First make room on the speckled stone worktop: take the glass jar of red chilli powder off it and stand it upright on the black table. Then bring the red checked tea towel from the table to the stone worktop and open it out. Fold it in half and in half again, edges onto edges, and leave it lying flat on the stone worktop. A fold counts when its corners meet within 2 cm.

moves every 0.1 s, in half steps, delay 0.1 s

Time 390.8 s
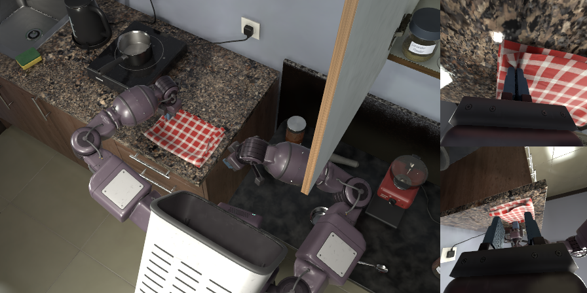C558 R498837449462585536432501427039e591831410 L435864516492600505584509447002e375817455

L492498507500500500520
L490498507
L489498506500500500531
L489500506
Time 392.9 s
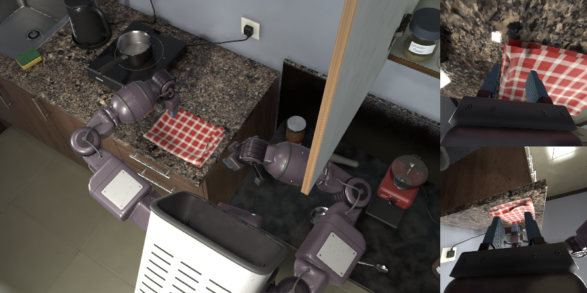C558 R498837449462585536432501427039e591831410 L439857515496600502584505446049e376819457

L582488458
L584494457499500498473
L586500458e543536545
L586502458e547532549
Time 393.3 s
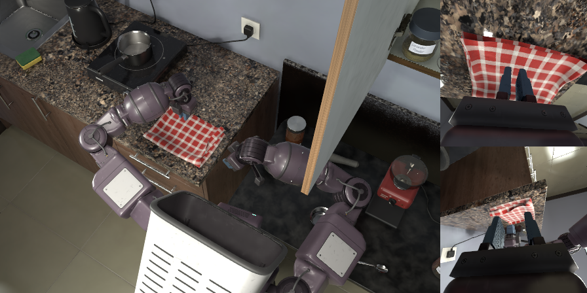C558 R498837449462585536432501427039e591831410 L457855506500600500584501446008e383826466

L587502455499500498500
L585504456
L586504458
L580502459
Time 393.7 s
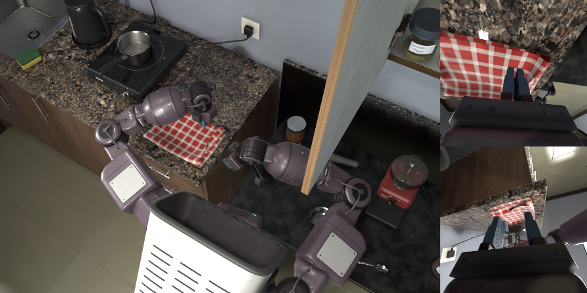C558 R498838449462585536432500427039e591831410 L475855497500600500585500447004e397834476

L549502473
L516500491
L500500500
hold
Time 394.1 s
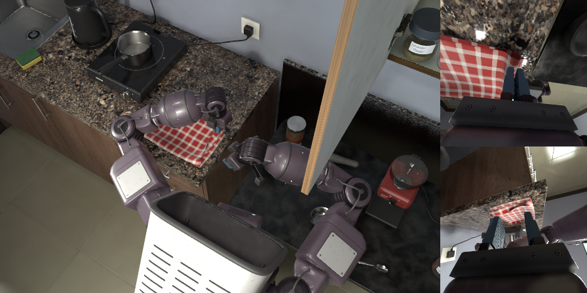C558 R497837449462585536432501427039e591831410 L484855492500600500584500447004e403836480

L500502500499500498500
L502506499495500491500
L507510496489500483500
L508512493486500478500
